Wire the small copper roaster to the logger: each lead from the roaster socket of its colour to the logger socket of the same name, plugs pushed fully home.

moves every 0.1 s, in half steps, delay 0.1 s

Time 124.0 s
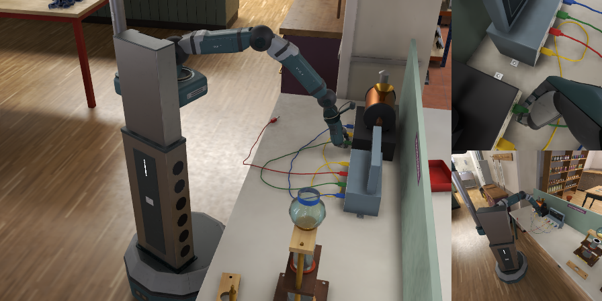C532 R623778704555568548478567429007t516531624i515560626m507545562e532664711

R480484490498496499500t500495500i500508500m500499504
R466472483495492497500m500499508
R449464480493486493500i499500500m500500506
R431464482488480490500m500500506
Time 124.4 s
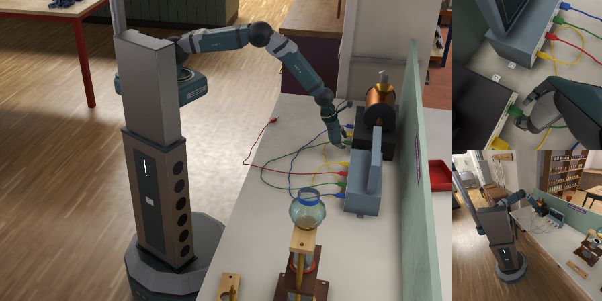C532 R619774702555569548481566427017t516524624i515569626m507544567e530658710

R418468488485474490500t499501500m500499503
R414474493483470489500i500499500m499500502
R412478497480470490500m499500502
R411484498480470490500
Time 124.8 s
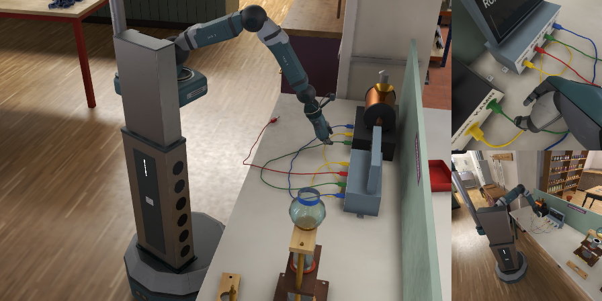C532 R603767699551570550500559419016t515525624i515569626m507543573e524643708

R413486500479472492500
R413494500478472491500
R413500500478472491500
R413504500476474492500
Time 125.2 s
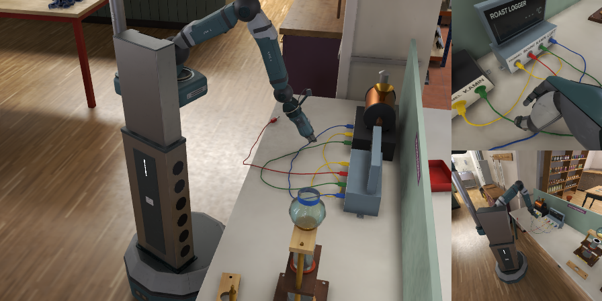C532 R584765699546574550521545413016t515525624i515569626m506543574e518633706

R413508500476474492500
R412512501474474493500
R412516501474476493500
R413518500474478493500
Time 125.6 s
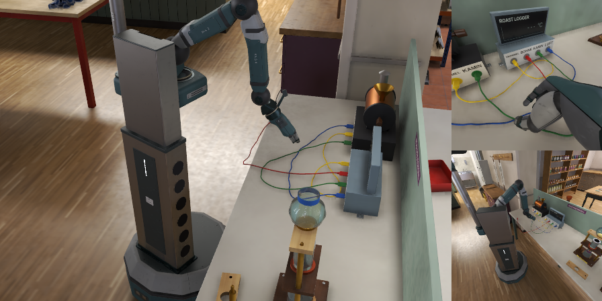C532 R565766698542580544540527413016t515525624i515569626m506543574e516631703

R415520501473478495500
R423518501474480496500
R435516502479484496500
R451514502483490497500
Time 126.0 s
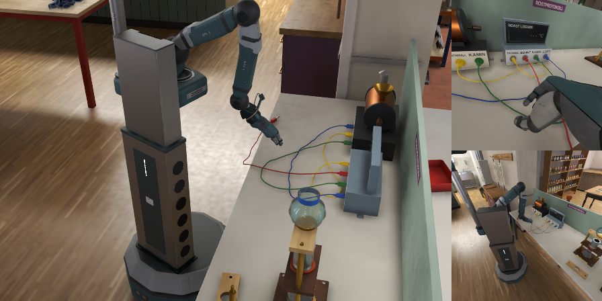C532 R547770698539586534555508417016t515525624i515569626m506543574e518637699

R467510500489494498500
R484506499494496498500
R494502501
hold
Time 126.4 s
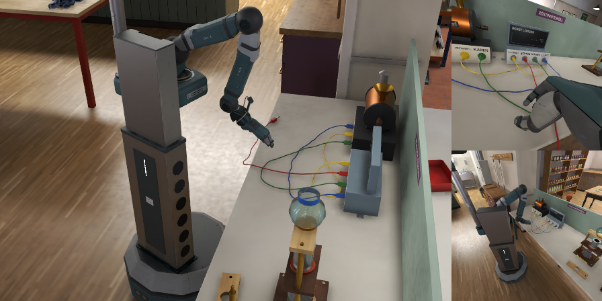C532 R540772698539588528559500420016t515525624i515569626m506543574e520642696

hold
hold
B500500505
B500500513
B500500524
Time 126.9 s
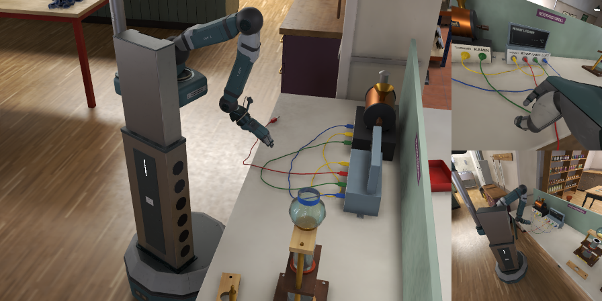C532 R540772698539588528560500420016t515525624i515569626m506543574e520642696

B500500534
B500500544
B500500552
B500500560
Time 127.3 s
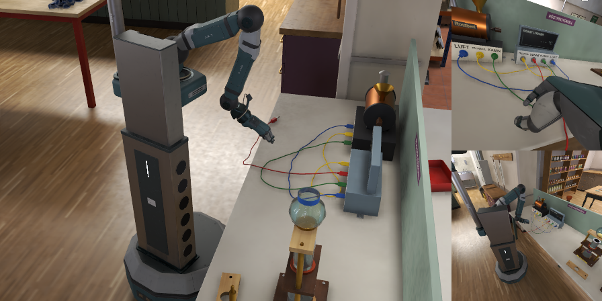C532 R541772707536588532567500426016t515525624i515569626m506543574e521642704

R499500502 B500500567
B500500572
B500500577
R501500501 B500500581
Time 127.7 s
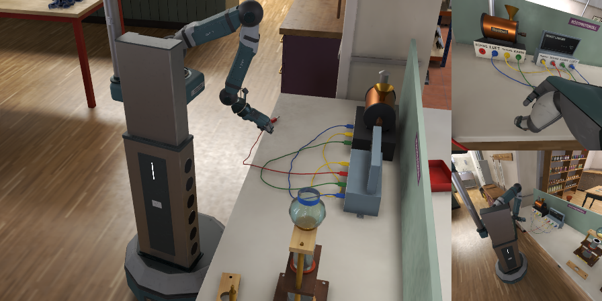C532 R540772727529588538580500440016t515525624i515569626m506543574e522643720

B500500583
B500500584
B500500584
B500500583
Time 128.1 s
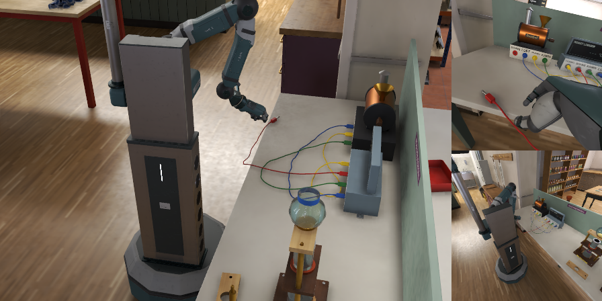C532 R533772750519588544592500460016t515525624i515569626m506543574e518643739

B500500580
B500500577
B500500572
B500500566
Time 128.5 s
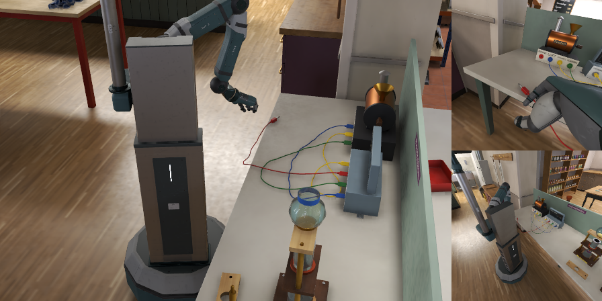C532 R522772771508588547599500483016t515525624i515569626m506543574e509643757

B500500558
B500500550
B500500542
R500500498 B500500533
